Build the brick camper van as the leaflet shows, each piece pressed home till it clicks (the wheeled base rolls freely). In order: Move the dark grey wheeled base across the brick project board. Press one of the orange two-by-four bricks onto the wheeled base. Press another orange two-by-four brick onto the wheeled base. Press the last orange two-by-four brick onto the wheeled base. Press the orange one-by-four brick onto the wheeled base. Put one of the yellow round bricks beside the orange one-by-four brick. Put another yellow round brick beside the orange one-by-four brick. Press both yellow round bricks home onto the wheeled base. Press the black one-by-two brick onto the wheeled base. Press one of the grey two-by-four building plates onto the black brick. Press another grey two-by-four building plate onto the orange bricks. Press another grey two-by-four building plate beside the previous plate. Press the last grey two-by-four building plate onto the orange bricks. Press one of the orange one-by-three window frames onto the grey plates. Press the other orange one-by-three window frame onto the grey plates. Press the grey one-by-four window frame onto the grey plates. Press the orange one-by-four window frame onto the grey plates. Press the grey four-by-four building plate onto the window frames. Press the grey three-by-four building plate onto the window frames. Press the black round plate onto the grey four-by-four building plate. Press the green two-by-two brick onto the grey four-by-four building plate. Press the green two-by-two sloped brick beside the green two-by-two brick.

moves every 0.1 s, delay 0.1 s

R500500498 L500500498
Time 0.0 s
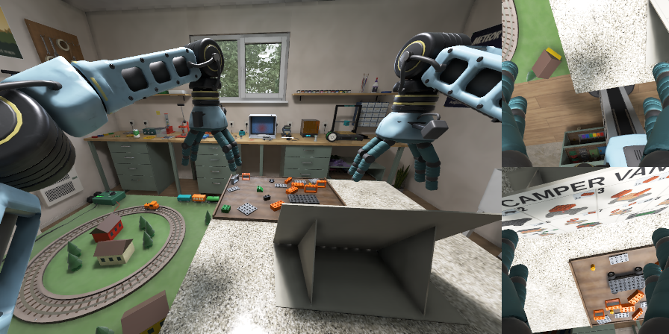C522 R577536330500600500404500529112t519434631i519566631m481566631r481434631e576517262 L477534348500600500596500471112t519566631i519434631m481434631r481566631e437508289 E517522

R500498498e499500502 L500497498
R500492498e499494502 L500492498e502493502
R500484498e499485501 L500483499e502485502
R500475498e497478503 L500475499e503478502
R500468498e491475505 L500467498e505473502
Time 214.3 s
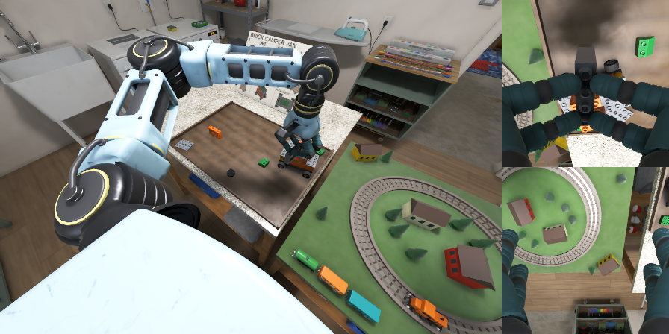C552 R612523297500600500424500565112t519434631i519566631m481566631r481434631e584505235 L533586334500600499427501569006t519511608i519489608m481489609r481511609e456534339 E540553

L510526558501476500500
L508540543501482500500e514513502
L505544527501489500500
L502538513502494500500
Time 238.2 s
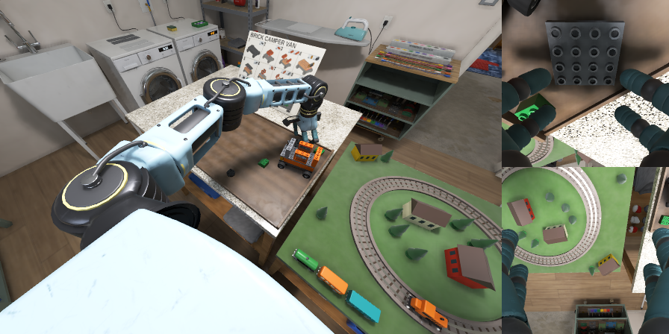C552 R612523297500600500424500565112t519434631i519566631m481566631r481434631e584504235 L556619377512599502482500598053t519534617i519466617m481466617r481534617e485552334 E540553

L499516498
L499517498
L499513498
hold
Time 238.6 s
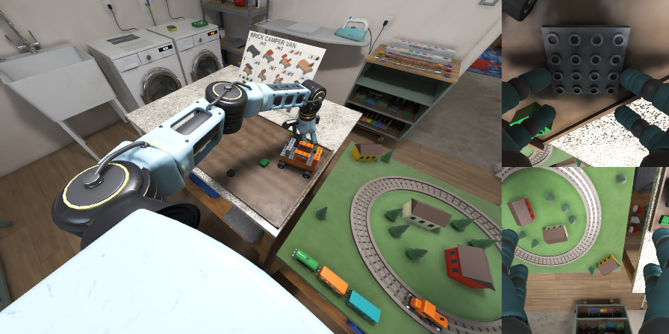C552 R612523297500600500424500565112t519434631i519566631m481566631r481434631e584505235 L556623377512599502482500598053t519534617i519466617m481466617r481534617e486554334 E540553

hold
hold
hold
hold
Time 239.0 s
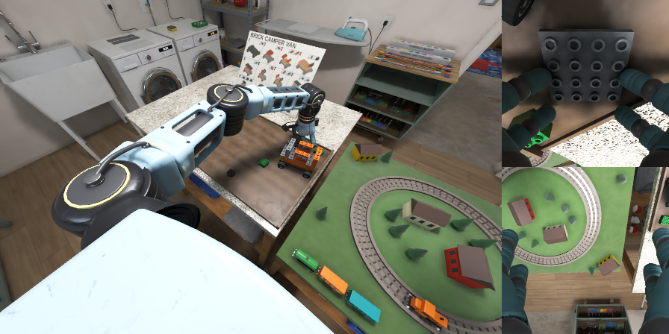C552 R612523297500600500424500565112t519434631i519566631m481566631r481434631e584505235 L556625377512599502482500598053t519534617i519466617m481466617r481534617e486555334 E540553

Lt500493495i500506495m500507495r500493495
hold
Lt500494495i500506495m500506495r500494495
Lt500499500i500501500m500504497r500496497
Lt500500501m500503497r500497497
Lt500499500m500501500r500499500
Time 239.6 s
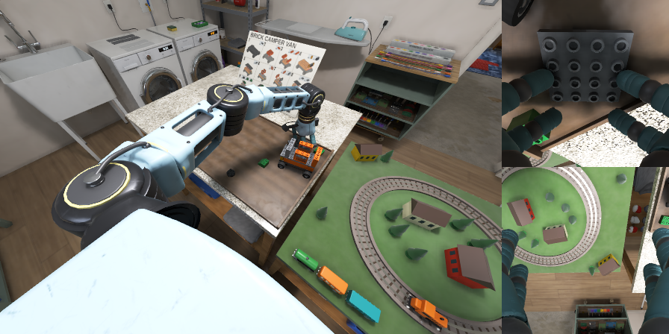C552 R612523297500600500424500565112t519434631i519566631m481566631r481434631e584505235 L556625377512599502482500598047t519531615i519468615m481473611r481527611e486555334 E540553

Lt500496499i500505499m500503500r500497500
Lt500494498i500508498m500506499r500495499
Lt500493497i500510496m500507497r500493497
Li500510497m500505498r500495498
Lt500492497i500511496
hold
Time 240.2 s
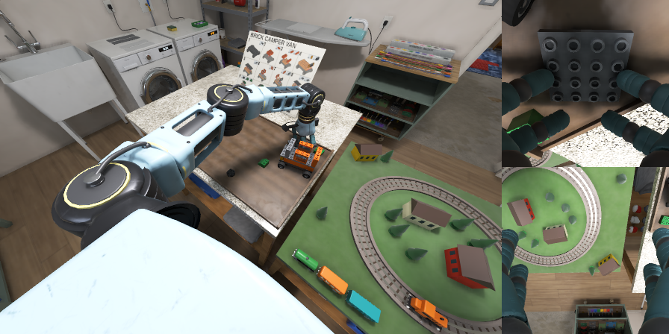C552 R612523297500600500424500565112t519434631i519566631m481566631r481434631e584505235 L556625377512599502482500598047t519531615i519468615m481480609r481520609e486555334 E540553

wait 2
L499495499
L499486500
L500468501
L501445501501501500500
L500430497500508500500
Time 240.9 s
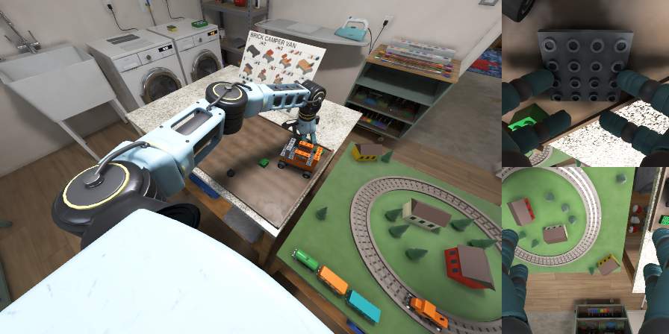C552 R612523297500600500424500565112t519434631i519566631m481566631r481434631e584504235 L556621377512599502482500598047t519531615i519468615m481480609r481520609e486553334 E540553

L498424489500520500500
L496430480500532500500
L494442472500541500500
L494455469500547500500
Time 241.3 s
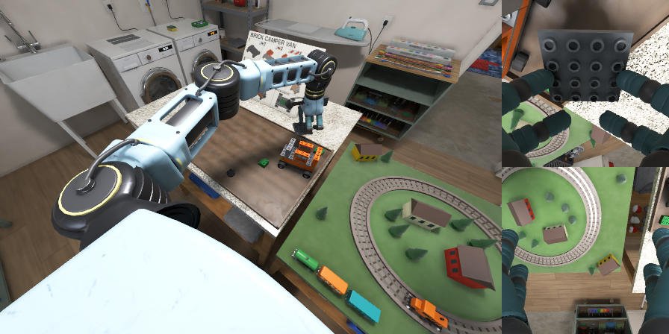C552 R612523297500600500424500565112t519434631i519566631m481566631r481434631e584504235 L556599375512599501499500600047t519531615i519468615m481480609r481520609e483543335 E540553

L494467468500551500500
L495477469499552501500
L496485469499553501500
L496491470499553501500
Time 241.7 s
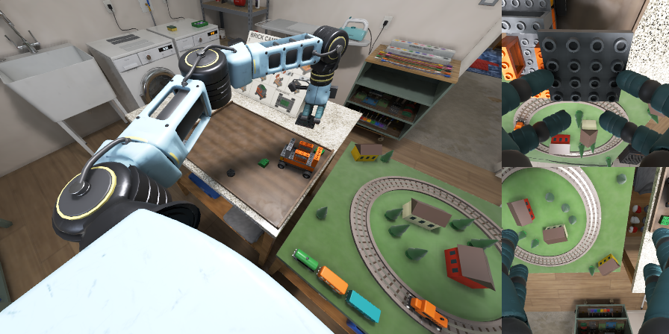C552 R612523297500600500424500565112t519434631i519566631m481566631r481434631e584505235 L554587366511599495550499587047t519531615i519468615m481480609r481520609e478538336 E540553

L496495470500553500500
L495499470500552500500e499499500
L495503470500552500500e500500500
L495508470499552501500e502501499
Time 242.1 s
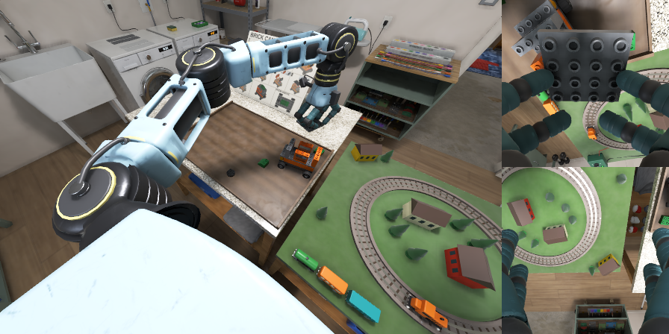C552 R612523297500600500424500565112t519434631i519566631m481566631r481434631e584505235 L553585356506599490590499544047t519531615i519468615m481480609r481520609e477537337 E540553

L496513470499553501500e504507500
Re500502502 L497520472499550500500e503509500
L497527474500546500500
L497529479500537500500
